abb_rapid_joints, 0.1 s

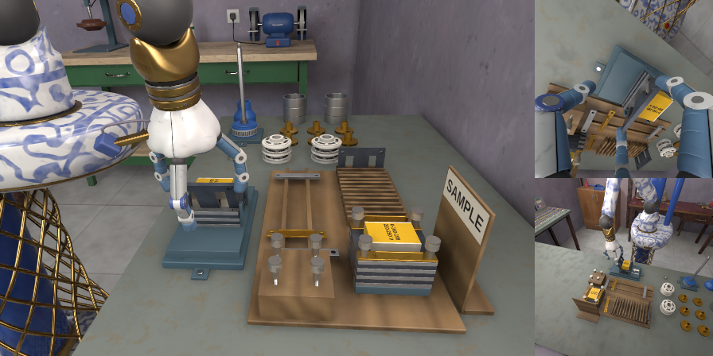R joints 50 34 22 120 -6 34 -115, 398 -159 102, 0 18 -98, 0 98 18, 98, tips 0 -53 147, 53 26 147, -54 26 147. Torso joints 576. Base. Camera 541 -579 355, -9 88 -47, 100 8 -3
MoveAbsJ [49.8,33.5,22.2,119.8,-5.7,34.0,-115.5], vmax, fine, tool0;
g_MoveTo 98.5;
Set_thumb [0.0,-52.6,147.2];
Set_index [53.4,26.0,146.8];
Set_middle [-53.7,25.9,147.0];
Set_torso [575.8];
Set_base [0.0,0.0,0.0];

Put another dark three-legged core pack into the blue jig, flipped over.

MoveAbsJ [50.1,34.1,22.0,119.4,-5.9,34.0,-115.8], vmax, fine, tool0;
g_MoveTo 83.5;
Set_thumb [0.0,-52.3,146.5];
Set_index [41.6,24.0,147.1];
Set_middle [-42.0,24.1,147.2];
Set_base [-0.1,-0.1,0.0];
